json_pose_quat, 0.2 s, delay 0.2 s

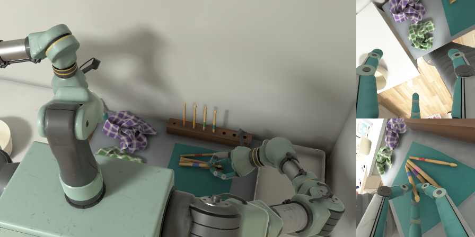R 489 -173 41, 2 79 -61, -1 -61 -79, 5, tips 0 -16 145, 8 4 147, -6 3 146. L 397 218 317, 0 0 -100, 0 -100 0, 142, tips 0 82 147, 71 -41 147, -71 -41 147. Camera -302 -239 1205, 63 15 -76, 24 -97 0
{"right": {"position": [0.489, -0.173, 0.041], "rotation": [0.441, -0.898, 0.008, -0.005], "gripper": 0.005, "thumb": [0.000, -0.016, 0.145], "index": [0.008, 0.004, 0.147], "middle": [-0.006, 0.003, 0.146]}, "left": {"position": [0.397, 0.218, 0.317], "rotation": [0.000, 1.000, 0.000, -0.001], "gripper": 0.142, "thumb": [0.000, 0.082, 0.147], "index": [0.071, -0.041, 0.147], "middle": [-0.071, -0.041, 0.147]}}

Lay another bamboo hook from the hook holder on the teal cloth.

{"right": {"position": [0.490, -0.175, 0.031], "rotation": [0.440, -0.898, 0.009, -0.005], "gripper": 0.008, "thumb": [0.000, -0.018, 0.145], "index": [0.009, 0.005, 0.146], "middle": [-0.008, 0.004, 0.146]}, "left": {"position": [0.397, 0.217, 0.317]}}
